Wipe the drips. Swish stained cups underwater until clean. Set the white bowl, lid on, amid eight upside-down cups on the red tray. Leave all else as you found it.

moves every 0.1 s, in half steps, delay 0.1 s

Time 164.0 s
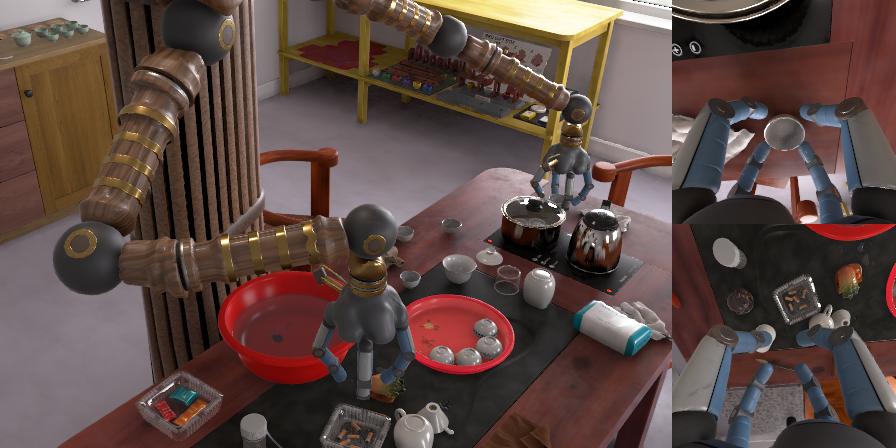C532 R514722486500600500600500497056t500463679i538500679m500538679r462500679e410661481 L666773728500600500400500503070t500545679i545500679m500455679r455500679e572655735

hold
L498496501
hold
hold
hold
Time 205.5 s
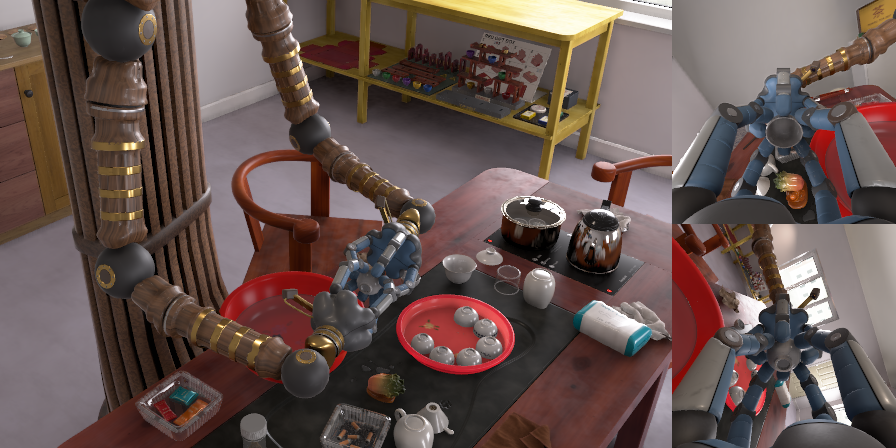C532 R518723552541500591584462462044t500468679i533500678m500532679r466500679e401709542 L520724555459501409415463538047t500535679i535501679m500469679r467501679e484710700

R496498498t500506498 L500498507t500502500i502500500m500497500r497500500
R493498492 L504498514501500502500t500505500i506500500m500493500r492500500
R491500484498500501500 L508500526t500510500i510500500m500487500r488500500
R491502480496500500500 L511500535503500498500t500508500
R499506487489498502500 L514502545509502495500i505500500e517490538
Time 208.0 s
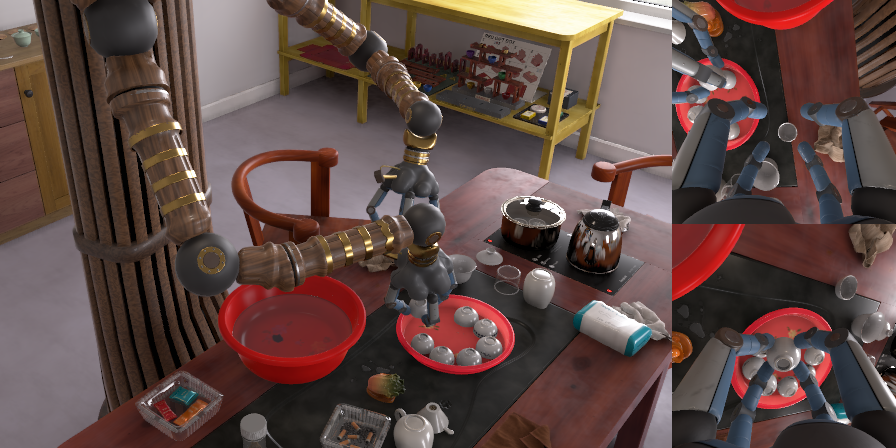C532 R550755578507595531595484527044t500468679i533500678m500532679r466499679e445687515 L541741626486595471401489512072t500546679i546500679m500454679r455500679e521669747

R532528535466494506500 L513514555532502484500
R528524532469494506500 L511512551529502486500
R522518526472494504500 L507510544525502488500
R515512519480496502500 L504506530517500490500
R509506511488498500500 L503504517512500493500
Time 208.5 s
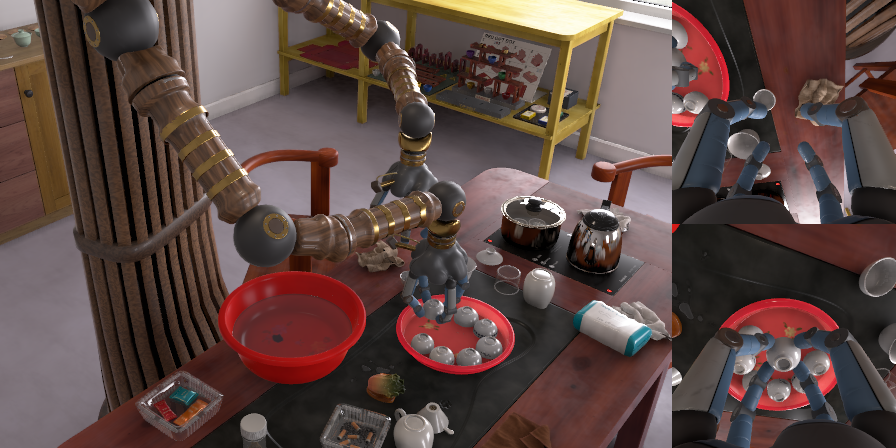C532 R558762585500600503593499536044t500468679i533500678m500532679r466499679e469679526 L545746641498600496401498512072t500546679i546500679m500454679r455500679e529662745

R502502503 L500500507
hold
R497498499500500500500
hold
L497500499
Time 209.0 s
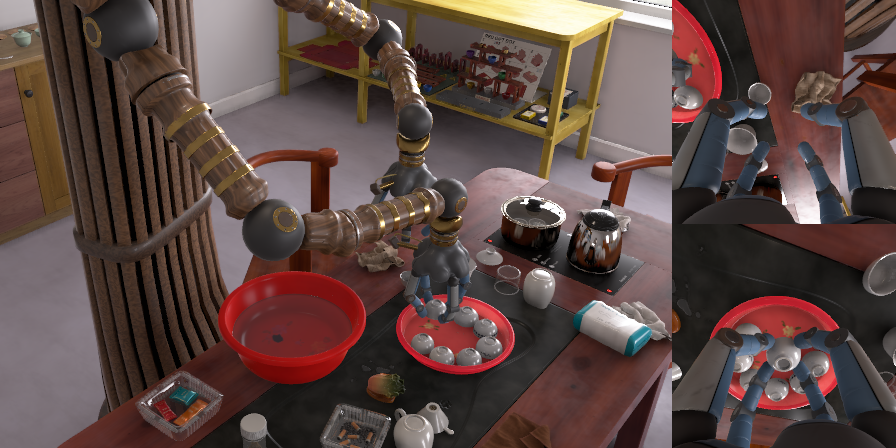C532 R559763586500600500593500536044t500468679i533500678m500532679r466499679e473678529 L546746643500600500401500512072t500546679i546500679m500454679r455500679e530661745

hold
R495498496 L496500498
R496500493 L495500496
Re505494497
hold
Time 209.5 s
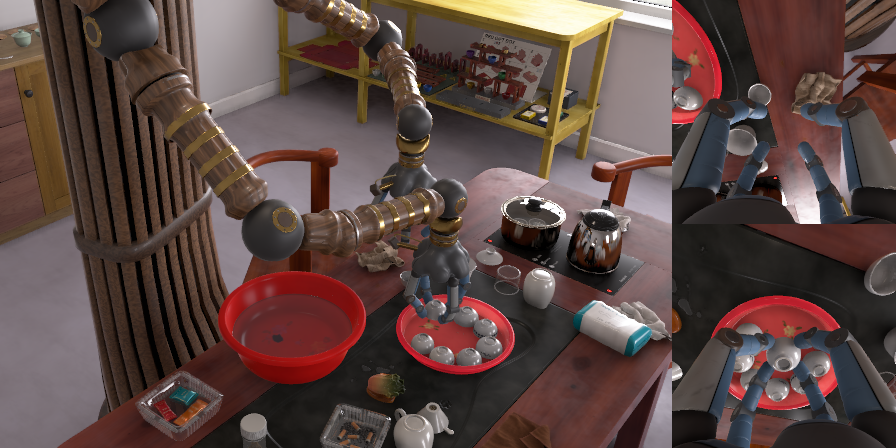C532 R559763586500600500593500536044t500468679i533500678m500532679r466499679e473678529 L545746642500600500401500512072t500546679i546500679m500454679r455500679e530661744

hold
hold
R496506500
R496516500
R498530501
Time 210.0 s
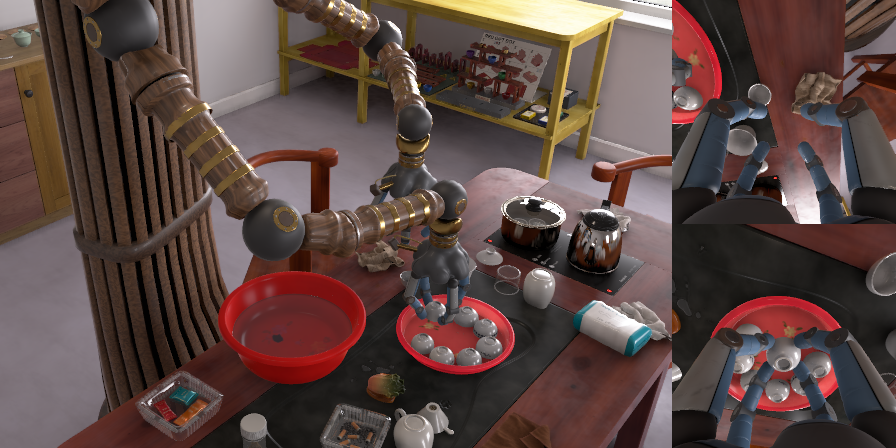C532 R559765586500600500593500536044t500468679i533500678m500532679r466499679e473677528 L545746642500600500401500512072t500546679i546500679m500454679r455500679e530661744

R500538500
R497536499
R497528499
R497520499
R497510499
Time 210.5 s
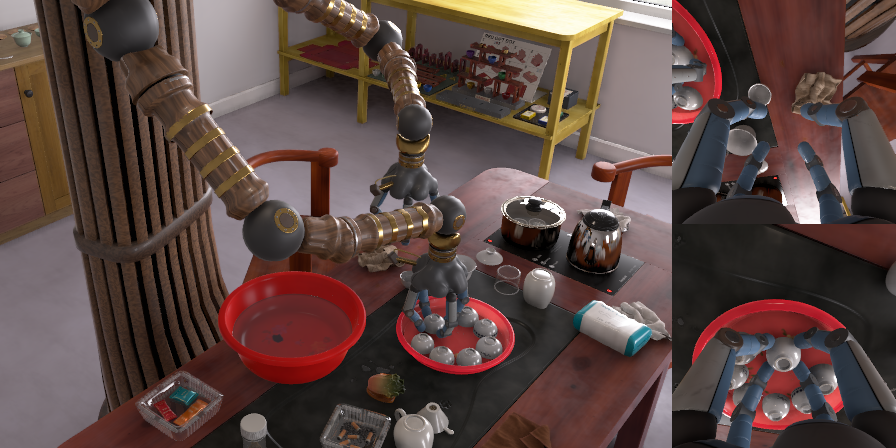C532 R559774586500600500593500536044t500468679i533500678m500532679r466499679e472680532 L545746642500600500401500512072t500546679i546500679m500454679r455500679e530661744

R497502499
Rm501492496r508500497
hold
hold
Rt500503499i497500499m500496499r504499499
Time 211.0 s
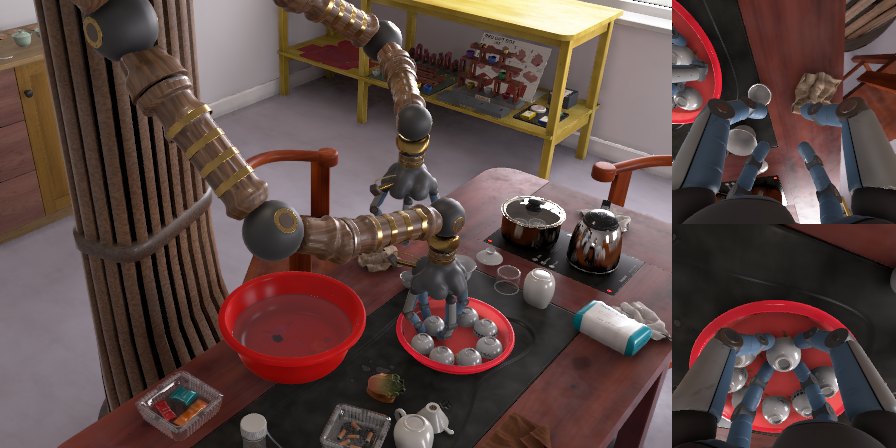C532 R559775586500600500593500536044t500468679i533500678m501532679r466500679e472680532 L545746642500600500401500512072t500546679i546500679m500454679r455500679e530661744

R497500499502502499500t500499500i499500500m500500501r500499500
R497498499505502497500i501500500m500501500r499500500
R496496498509498495500t500498500i502500500m500501500r498500500
R494494494517498493500t500498500i502500500m500502500r498500500e473506477
R494490494525500490500t500497500i503500500m500503500r497500500
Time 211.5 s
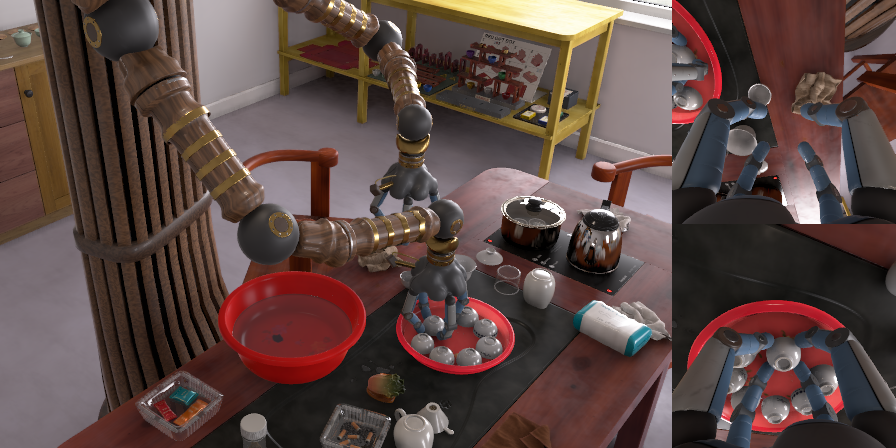C532 R559774586502600504593496536048t500466679i535500679m500534679r465500679e470681531 L545746642500600500401500512072t500546679i546500679m500454679r455500679e530661744

R494488494530500488500t500496500i502500500
R495488496533500486500t500498500i501500500r499500500
R498488497533500486500
R501488502531500487500
R503492510524500489500
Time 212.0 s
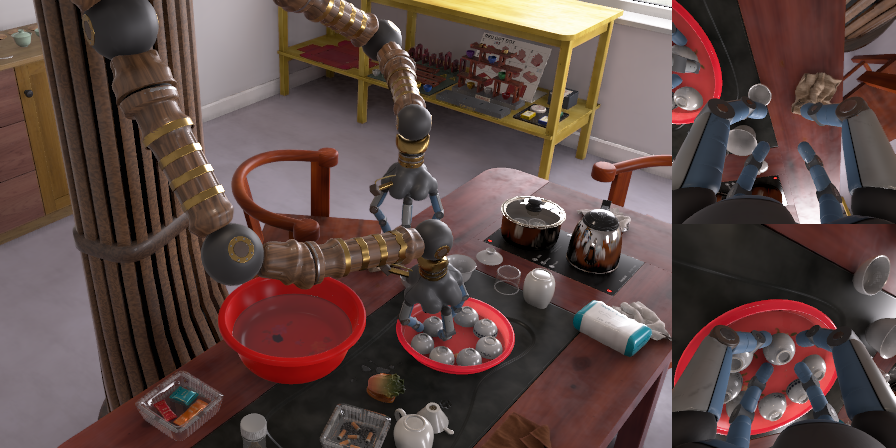C532 R559771586514594532591475532054t500463679i537500679m500536679r462500679e455687524 L545746642500600500401500512072t500546679i546500679m500454679r455500679e530661744

R506494518517500493500
R509496527509500495500
R512498532e519498510
R510500533502500499500e527494510
R512498530
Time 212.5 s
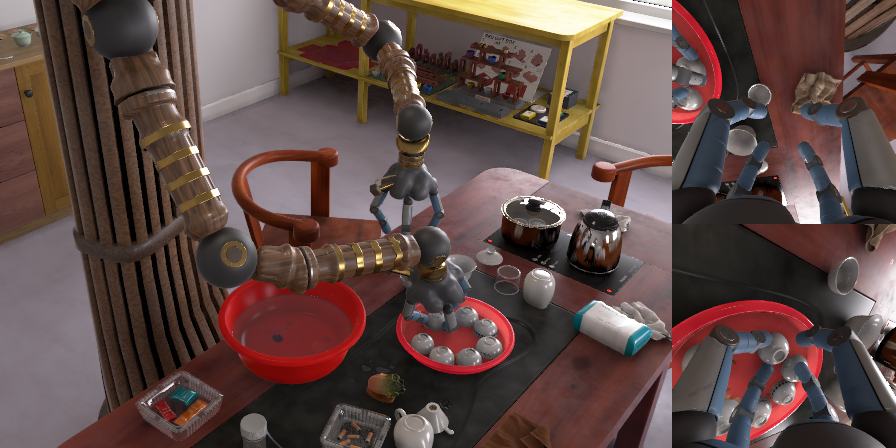C532 R562770593518589542590468529054t500463679i537500679m500536679r462500679e452690526 L545746642500600500401500512072t500546679i546500679m500454679r455500679e530661744

R510498525
R506496518
R500488507
R496476498
R490464487504502500500 L498500497
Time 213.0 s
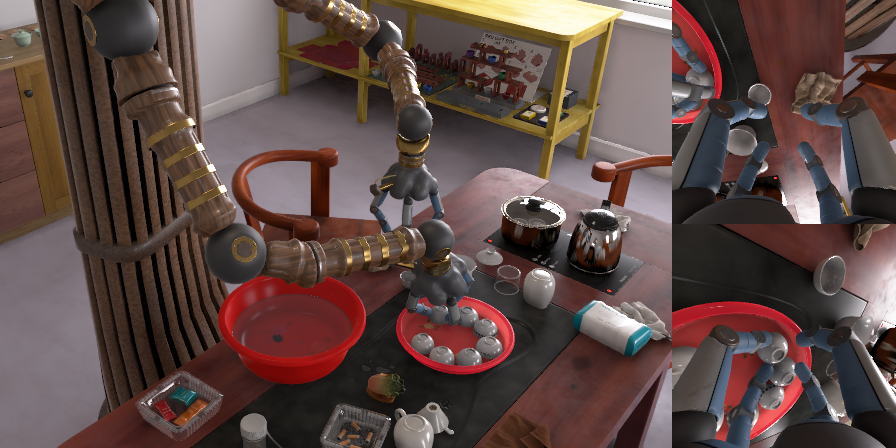C532 R564769598518589542590467529054t500463679i537500679m500536679r462500679e456690528 L545746642500600500401500512072t500546679i546500679m500454679r455500679e530661744

R482454476509502499500 L499502494
R468450461517502497500 L499510487
R457452449526504497500 L501520478
R446456439531506498500e407540503 L504530467e515514462
R441460434536506498500e406542517 L507536459
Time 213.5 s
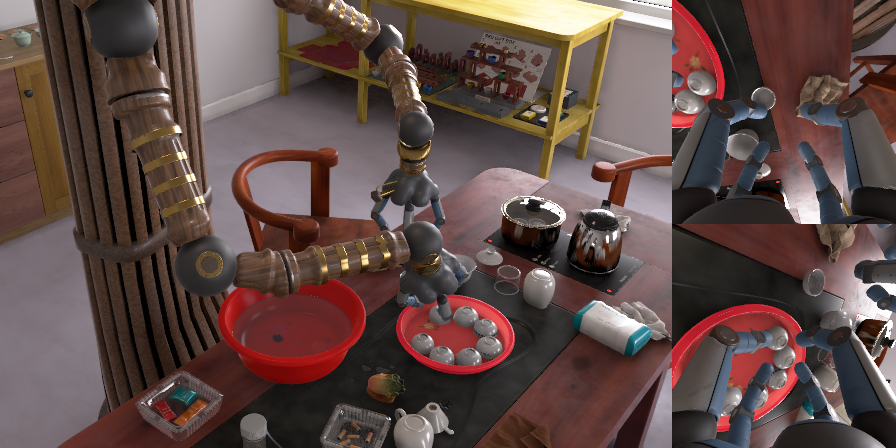C532 R557756589522581554590462521054t500463679i537500679m500536679r462500679e443693523 L546750639500600500401500512072t500546679i546500679m500454679r455500679e531663741

R439462434537506497500 L508540458
R439462431537506497500 L508538461
R440462431537506497500 L504530467
R438460432537506497500 L503520477
R436460433537506497500e452512514 L502512487
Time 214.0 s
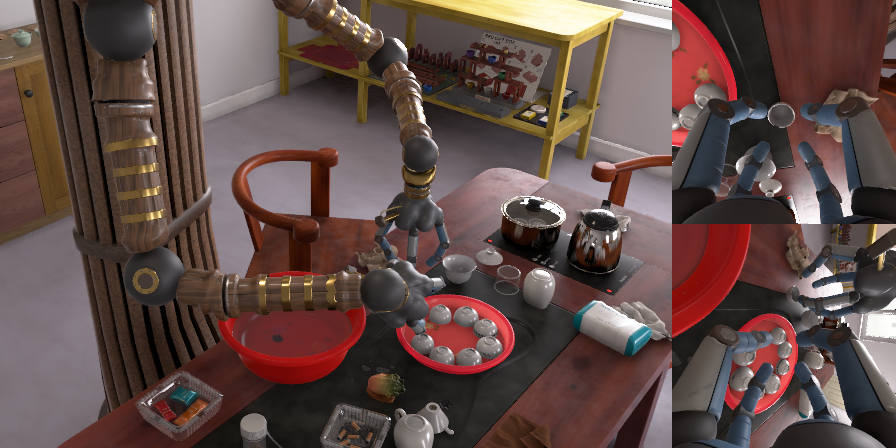C532 R541745571529558576589455500054t500463679i537500679m500536679r462500679e418703529 L548760629500600500401500512072t500546679i546500679m500454679r455500679e534668730

R436462433538504499500e461508509
R439462434538504499500e470506508
R439462434539506496500e469500499
R439462434539506496500e471496494
R436462433537504497500e478498494
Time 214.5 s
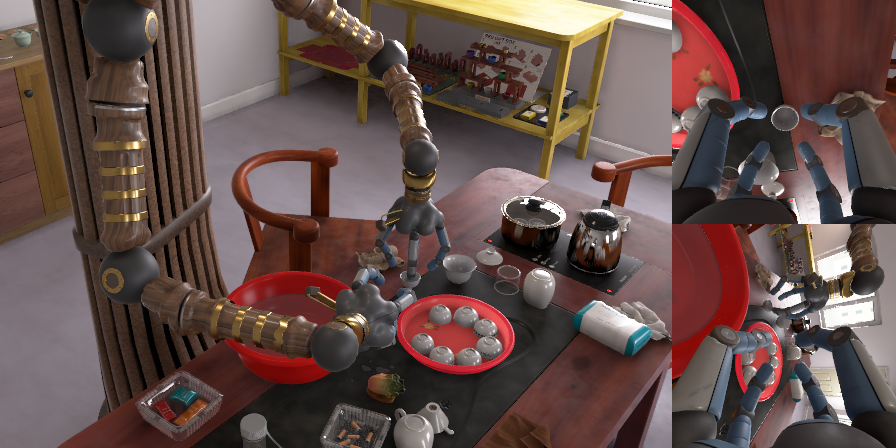C532 R525733553537527589587455478054t500463679i537500679m500536679r462500679e406706534 L549761627500600500401500512072t500546679i546500679m500454679r455500679e534669729

R442464439535504496500e485500497
R451470447530504496500
R463478464524502498500
R475486477515500498500
R488492491509500499500
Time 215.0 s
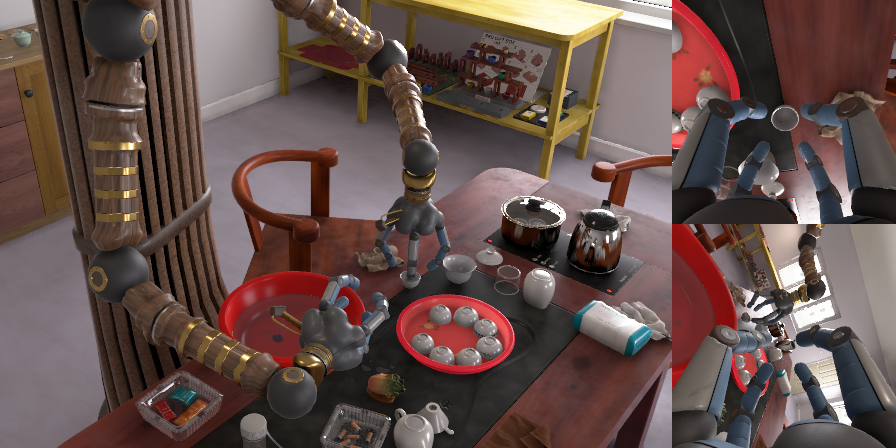C532 R513724539541502591584461463054t500463679i537500679m500536679r462500679e400707535 L549761627500600500401500512072t500546679i546500679m500454679r455500679e534669729

hold
hold
hold
hold
hold
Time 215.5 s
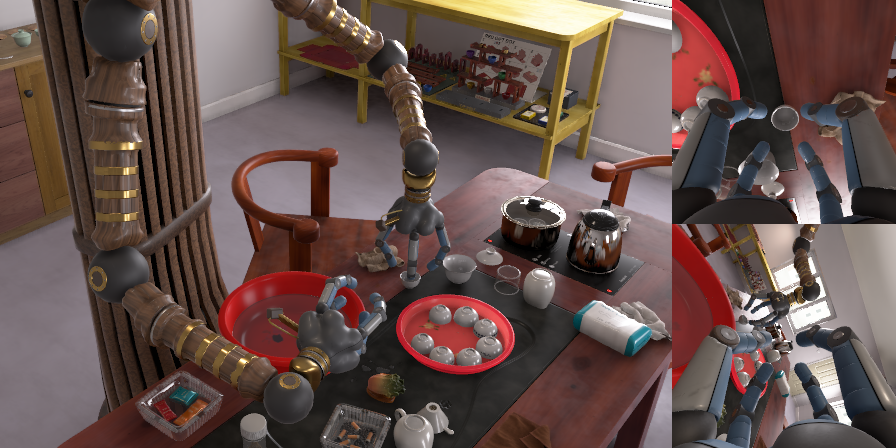C532 R512724538541500591584462462054t500463679i537500679m500536679r462500679e400707535 L549761627500600500401500512072t500546679i546500679m500454679r455500679e534669729

R498500504 L501498502
hold
L499498503
hold
hold
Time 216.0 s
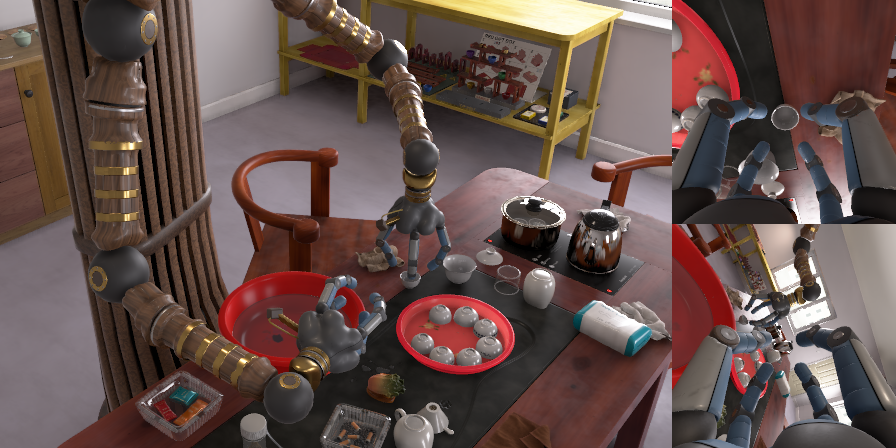C532 R512724538541500591584462462054t500463679i537500679m500536679r462500679e400707536 L549761628500600500401500512072t500546679i546500679m500454679r455500679e534669729

L498506501t500495500i495500500m500505500r505500500
L497516502t500497499i495500498m500506498r505500498
L497528502t500498500i498500500m500503500r502500500
L498536504t500499499i498500499m500503499r502500499
L498538504t500496499i494500499m500506498r506500499e498508489
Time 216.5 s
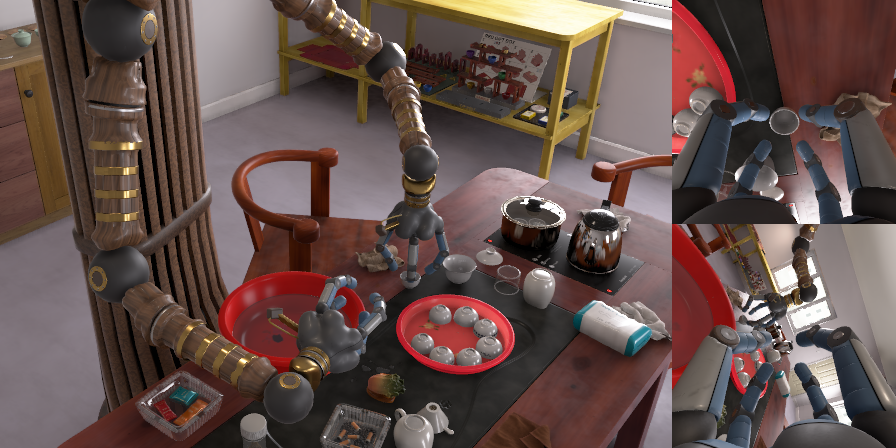C532 R512724538541500591584462462054t500463679i537500679m500536679r462500679e400707536 L549765628500600500401500512064t500543678i542500678m500459679r458500678e533671728

L498534501t500500501i500501500m500501500r501500500e500508488
L500522500500500500500t500498500i496500499m500504499r504500499e497508490
L498512501t500501501i502500501m500497501r497500501
hold
hold
